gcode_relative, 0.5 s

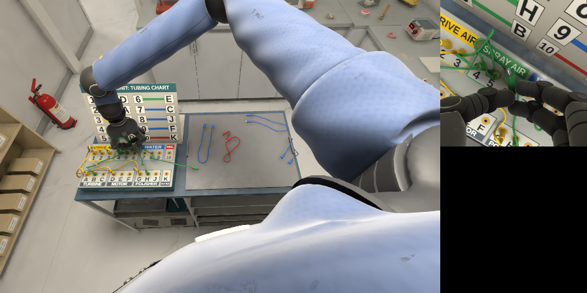R 720 111 121, 8 7 -99, 7 -100 -6, 0, tips 0 -10 160, 15 11 160, -15 3 161. Base. Head -25 58. Camera 121 -32 898, 47 -22 -85, -43 -90 0

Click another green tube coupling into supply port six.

G91 G1 X0.9 Y9.8 Z4.6 A13.7 B10.5 C-32.6 S0.0
